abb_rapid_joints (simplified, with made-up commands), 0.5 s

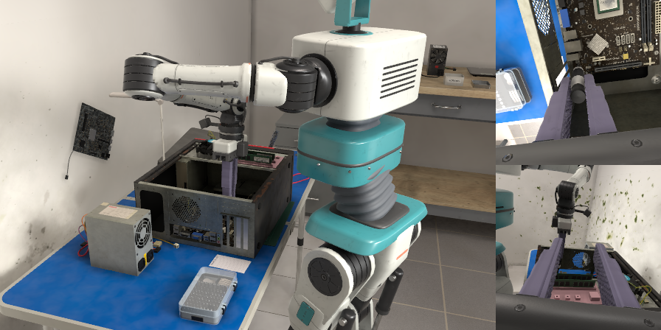R joints 73 57 -94 64 -2 96 -111, 448 -224 353, -24 97 1, 97 24 0, 42. L joints 94 43 -117 131 -101 76 111, 296 185 158, -5 10 -99, 36 -92 -11, 17. Torso joints 391. Base. Camera -555 1032 739, 63 -68 -38, -73 -68 1
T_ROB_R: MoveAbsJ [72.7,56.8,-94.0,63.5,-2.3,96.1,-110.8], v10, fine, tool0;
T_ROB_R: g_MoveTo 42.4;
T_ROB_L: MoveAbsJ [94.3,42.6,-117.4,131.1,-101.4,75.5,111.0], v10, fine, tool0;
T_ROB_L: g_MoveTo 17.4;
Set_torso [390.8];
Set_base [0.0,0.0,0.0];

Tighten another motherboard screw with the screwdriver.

T_ROB_L: MoveAbsJ [93.0,43.5,-116.1,130.7,-101.6,76.5,137.4], v20, fine, tool0;
T_ROB_L: g_MoveTo 0.2;
Set_base [-0.1,0.0,0.0];
